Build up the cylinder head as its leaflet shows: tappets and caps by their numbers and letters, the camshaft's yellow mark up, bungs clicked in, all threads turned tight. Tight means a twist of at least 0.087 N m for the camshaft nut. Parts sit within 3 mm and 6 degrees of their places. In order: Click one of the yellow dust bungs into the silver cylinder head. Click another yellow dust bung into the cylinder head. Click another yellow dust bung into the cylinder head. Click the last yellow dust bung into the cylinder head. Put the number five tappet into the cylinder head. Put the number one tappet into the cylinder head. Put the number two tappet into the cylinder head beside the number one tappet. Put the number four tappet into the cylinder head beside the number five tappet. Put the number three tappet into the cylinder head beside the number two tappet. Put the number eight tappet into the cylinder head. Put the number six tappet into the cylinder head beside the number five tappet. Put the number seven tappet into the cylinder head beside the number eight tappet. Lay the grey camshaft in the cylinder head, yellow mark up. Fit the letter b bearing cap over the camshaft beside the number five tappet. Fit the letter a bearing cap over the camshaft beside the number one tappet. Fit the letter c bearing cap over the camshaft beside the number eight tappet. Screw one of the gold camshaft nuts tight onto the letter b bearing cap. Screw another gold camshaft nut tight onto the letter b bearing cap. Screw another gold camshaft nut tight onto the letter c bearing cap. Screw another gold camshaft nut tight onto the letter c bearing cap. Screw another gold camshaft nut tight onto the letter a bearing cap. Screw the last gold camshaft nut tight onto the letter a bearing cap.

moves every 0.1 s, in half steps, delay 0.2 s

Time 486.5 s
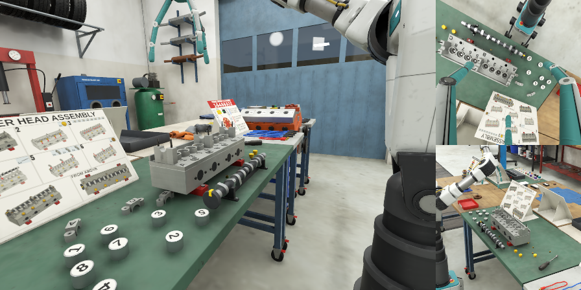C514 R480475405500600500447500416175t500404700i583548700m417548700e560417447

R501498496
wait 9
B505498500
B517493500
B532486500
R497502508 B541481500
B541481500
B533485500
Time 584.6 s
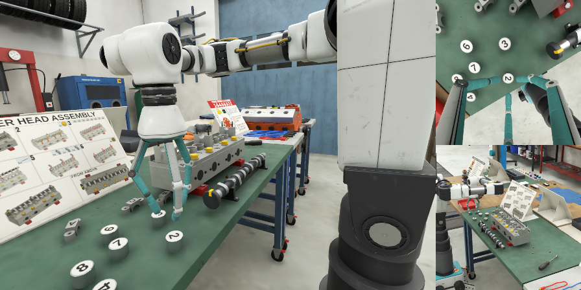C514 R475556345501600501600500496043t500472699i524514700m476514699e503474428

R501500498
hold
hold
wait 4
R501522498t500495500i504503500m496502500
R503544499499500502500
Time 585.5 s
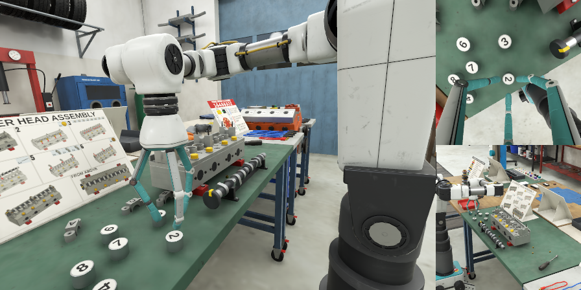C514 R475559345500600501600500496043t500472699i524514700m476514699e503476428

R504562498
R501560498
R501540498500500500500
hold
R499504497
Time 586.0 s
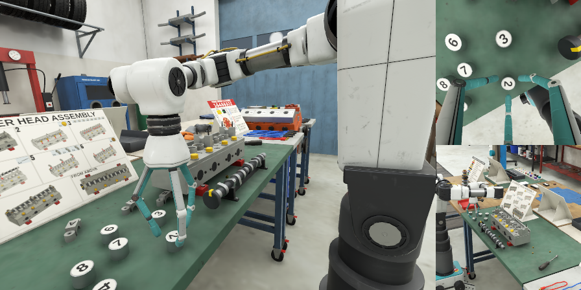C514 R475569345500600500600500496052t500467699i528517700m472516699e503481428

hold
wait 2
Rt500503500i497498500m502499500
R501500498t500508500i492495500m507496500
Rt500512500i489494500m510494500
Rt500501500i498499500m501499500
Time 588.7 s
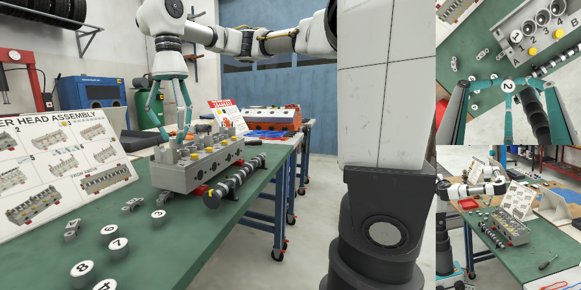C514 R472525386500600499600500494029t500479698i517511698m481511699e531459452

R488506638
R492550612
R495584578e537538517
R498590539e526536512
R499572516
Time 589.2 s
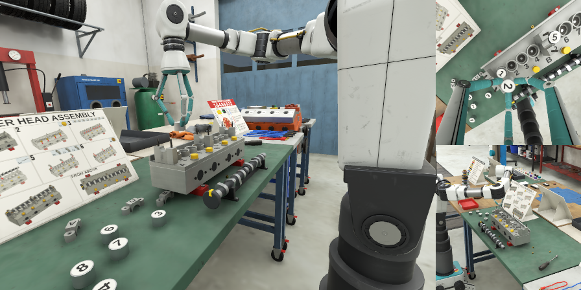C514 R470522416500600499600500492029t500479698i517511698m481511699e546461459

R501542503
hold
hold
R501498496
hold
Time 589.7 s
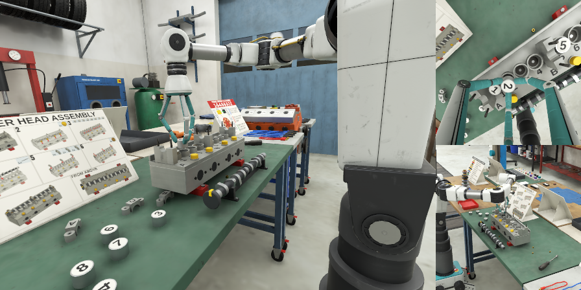C514 R470536422500600500600500492029t500479698i517511698m481511699e549466461

hold
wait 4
R501508498
R501520498
R501530498
R499530497
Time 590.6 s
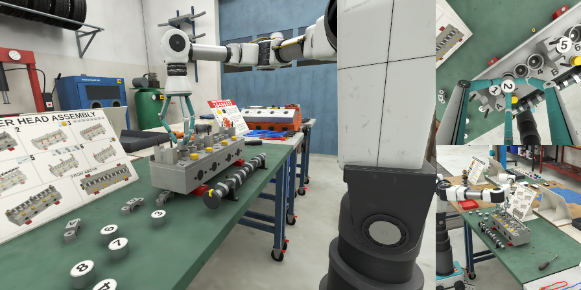C514 R470537421500600500600500492029t500479698i517511698m481511699e549466461

R499520497
R499510497
hold
hold
Rt500515496i482488494m520488492
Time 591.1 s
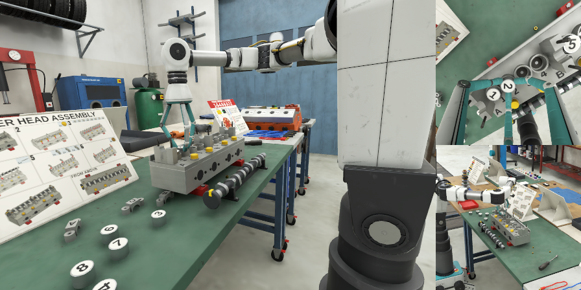C514 R469542422500600500600500492029t500479698i517511698m481511699e549469461

Rt500511497i486491496m515491495
Rt500504499i495497499m505497499
Rt500499500i500500499m499500500
Rt500499500i501501499m499500500
Rt500498500m499501500
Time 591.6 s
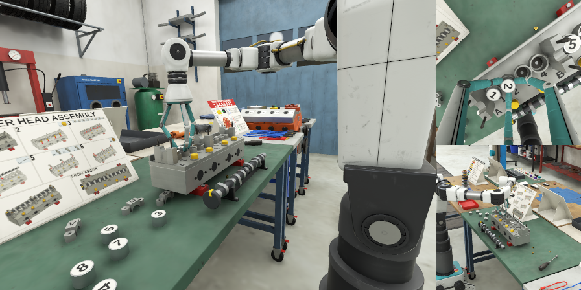C514 R469542422500600500600500492031t500478699i518511699m481512699e549469461

Rt500498500i502501500m498501500
Rt500494500i506503500m495503500
Rt500492501i508504501m493504500
hold
Ri504502501
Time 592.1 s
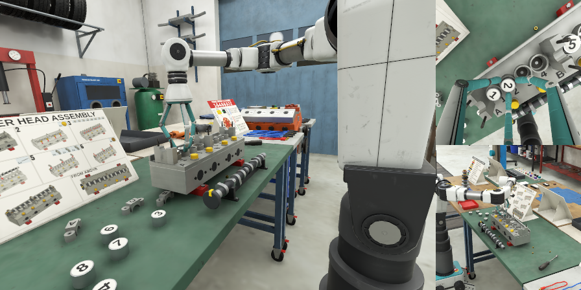C514 R469542422500600500600500492041t500473699i523514698m476514699e549469461

R502494497t500499500
R502476497t500499500
R500450493i501500500
R496420476500502500500
R494402451
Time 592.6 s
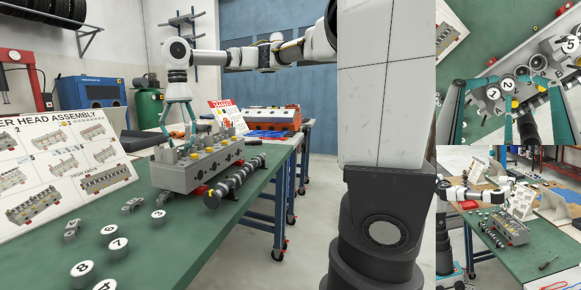C514 R470540422500600500600500492052t500468700i528516700m472517699e549468461

R489414411500504500500
R486444376500504500500e430468468
R481482354500504500500e415484461
R481506347500506500500e406490450
R481524347500506500500
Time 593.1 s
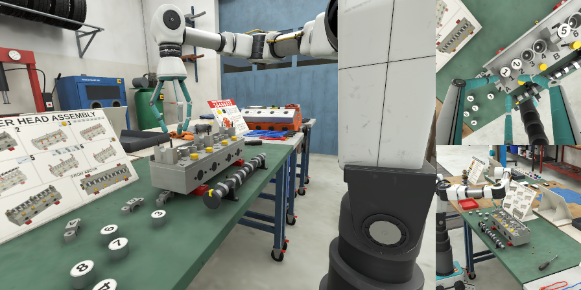C514 R467525406500600500600500490052t500468700i528516700m472517699e542461457

R481534347500506500500
R481546349498506499500
R482550352498506499500
R482552352497506501500
R484552353499506502500
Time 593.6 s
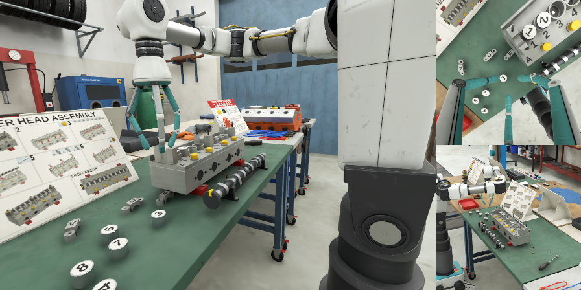C514 R463531374500600500599500486052t500468700i528516700m472517699e520461445

R484554353499506502500
R483556355500506500500
R483556355499506502500
R483558355499506502500
R483558362
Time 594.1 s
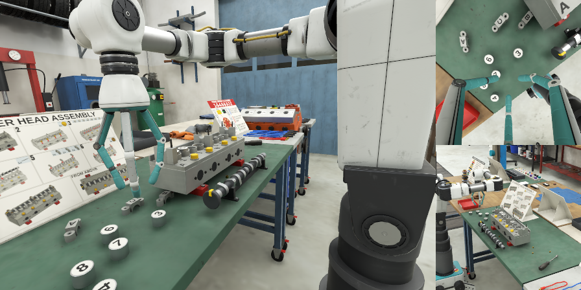C514 R458543343501600500598499481052t500468700i528516700m472517699e500467424

R484558375499504502500
R490556410
R496550447
R500532478
R500516493
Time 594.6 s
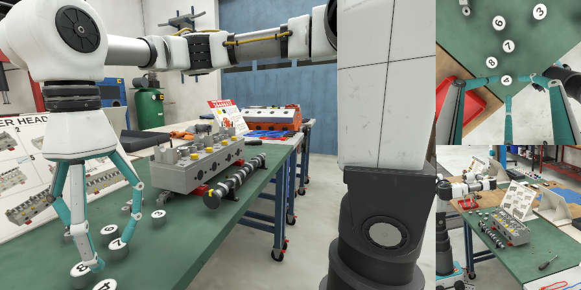C514 R455556317501600500598500478052t500468700i528516700m472517699e488474401

hold
hold
hold
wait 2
R503498499
hold
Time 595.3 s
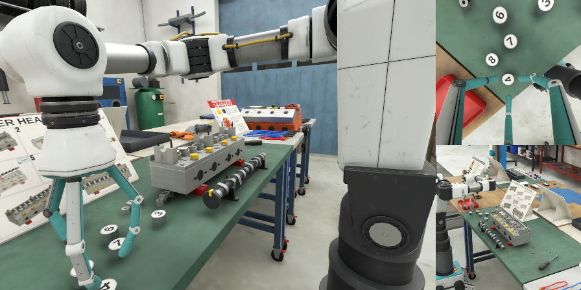C514 R455559316500600500598500478052t500468700i528516700m472517699e487477399

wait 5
R501522498
R501544496503498499500
R501560496
R501556496
R501540498
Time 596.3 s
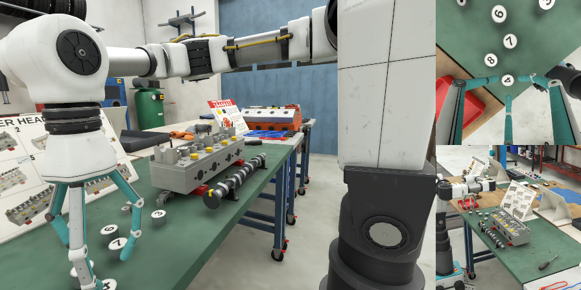C514 R455562316500600500598500478052t500468700i528516700m472517699e487479398

hold
hold
hold
hold
R501500498t500506500i495497500m504497500
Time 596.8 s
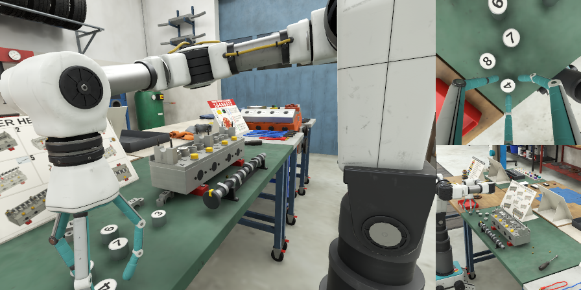C514 R455570316500600501598500479052t500468700i528516700m472517699e487483397

Rt500511500i490494500m509494500
R501502498t500511500i490494500m510494500
R501500498t500504499i496498499m504498499
Rt500508498i490494497m510494497
Rt500513495i484491494m516490494
Rt500515496i482490494m518489494
R501494498
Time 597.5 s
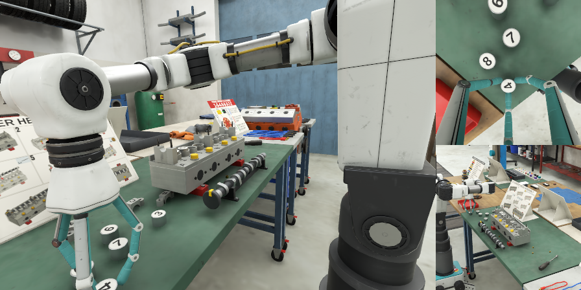C514 R455571316500600501598500479032t500478699i519511699m480512699e487483397

R501476498t500513496
R502450501500502500500
R505414515500504500500i484489494
R510388535500508500500
R516380568500514500500
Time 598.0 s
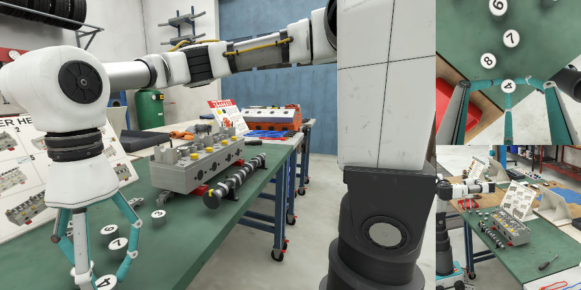C514 R455568316500600501598500479029t500480698i518511699m481511699e487481397

R521386595500518500500t500514496i481488493m519488493
R524402616500522500500
R527414630501524498500
R530428637501526498500
R531436640501526498500
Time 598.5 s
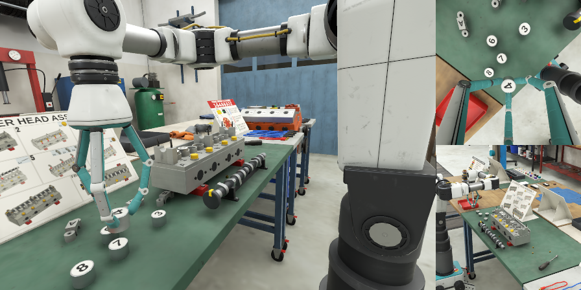C514 R458545331499600500595501469029t500480698i518511699m481511699e493468413

R531444642501528498500
R530448644501530498500e598470602
R530454644501530498500
R531456647501530498500
R531462647501530498500
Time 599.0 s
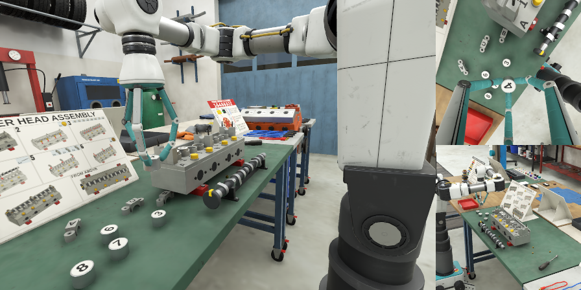C514 R464531361500600500587500450029t500480698i518511699m481511699e511461437

R531464647501532498500
R531468647501532498500
R531472649503530499500
R531478649503528499500
R531486649503526499500
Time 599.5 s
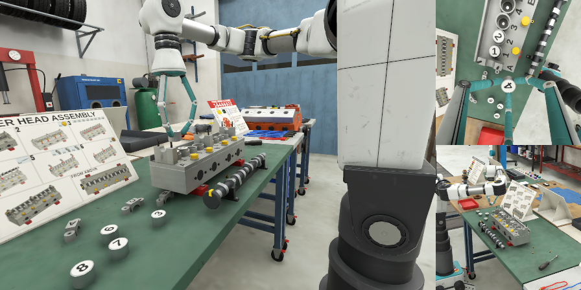C514 R471523394500600500573500432029t500480698i518511699m481511699e535459454

R531500649501524498500
R531516647501524498500e595514526
R528546628501520498500
R521568602503518499500
R514576562t500509498i488492496m513491496
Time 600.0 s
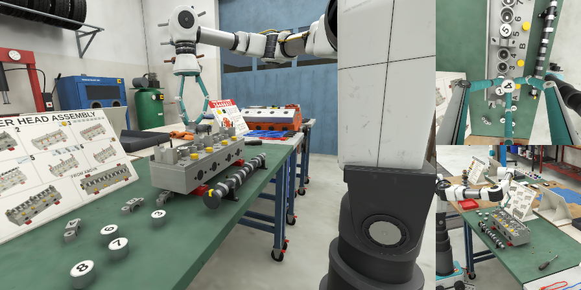C514 R478522426501600500558499419029t500480698i518511699m481511699e558461462

R506564530502508501500
R503540507t500510497i487491495m514490495
Ri488492496m513491496
hold
hold
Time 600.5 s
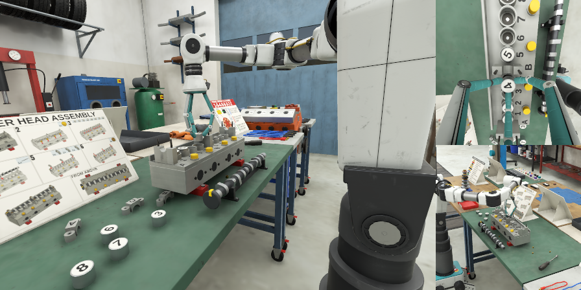C514 R481536441501600500551499414030t500479699i518510699m481511699e566466464

hold
hold
hold
R499496494
hold
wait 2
